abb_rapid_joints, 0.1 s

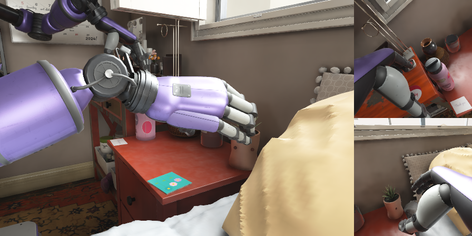R joints 2 19 3 113 4 -44 65, 822 -466 803, 65 38 -66, 68 -68 27, 123, tips 26 7 218, 37 157 219, 7 157 219, -22 158 213, -49 161 190. L joints 73 32 -73 111 40 -90 71, 772 134 925, 0 0 -100, -100 0 0, 168, tips 26 19 216, 37 -182 218, 7 -183 219, -22 -184 213, -49 -181 180. Torso joints 448. Camera 398 -986 981, 49 84 -23, 86 -50 0
T_ROB_R: MoveAbsJ [2.2,18.9,2.8,112.5,4.4,-43.5,64.6], vmax, fine, tool0;
T_ROB_R: g_MoveTo 123.0;
T_ROB_R: Set_thumb [26.1,7.4,217.8];
T_ROB_R: Set_index [36.7,156.6,219.1];
T_ROB_R: Set_middle [6.9,156.6,219.1];
T_ROB_R: Set_ring [-21.6,157.7,212.6];
T_ROB_R: Set_little [-48.5,160.6,189.6];
T_ROB_L: MoveAbsJ [73.5,32.0,-73.0,110.9,40.5,-90.4,71.2], vmax, fine, tool0;
T_ROB_L: g_MoveTo 168.0;
T_ROB_L: Set_thumb [26.4,18.6,216.2];
T_ROB_L: Set_index [36.8,-182.5,218.3];
T_ROB_L: Set_middle [7.0,-183.1,219.2];
T_ROB_L: Set_ring [-21.9,-183.9,212.8];
T_ROB_L: Set_little [-49.0,-180.9,179.9];
Set_torso [447.9];

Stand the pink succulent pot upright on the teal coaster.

T_ROB_R: MoveAbsJ [4.2,12.5,2.9,112.3,-5.1,-47.4,72.1], vmax, fine, tool0;
T_ROB_R: g_MoveTo 123.2;
T_ROB_R: Set_thumb [26.2,7.1,217.8];
T_ROB_R: Set_index [36.7,156.7,219.1];
T_ROB_R: Set_middle [6.9,156.5,219.0];
T_ROB_R: Set_ring [-21.6,157.6,212.6];
T_ROB_R: Set_little [-47.8,161.0,189.5];
